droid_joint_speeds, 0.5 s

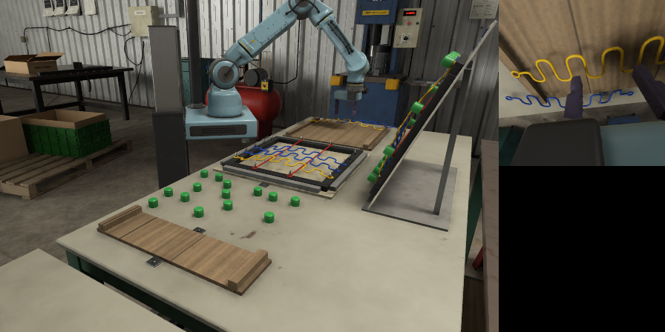R joints -3 45 -21 99 11 46 87, 583 -110 73, 0 -1 -100, -76 65 0, 60. Torso joints 547. Base. Camera -49 -1451 375, 14 92 -36, 99 -15 0

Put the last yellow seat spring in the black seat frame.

[0.04, 0.09, 0.06, 0.02, 0.10, -0.13, -0.02, 0.17, 0.000, 0.000, 0.000, 0.000]
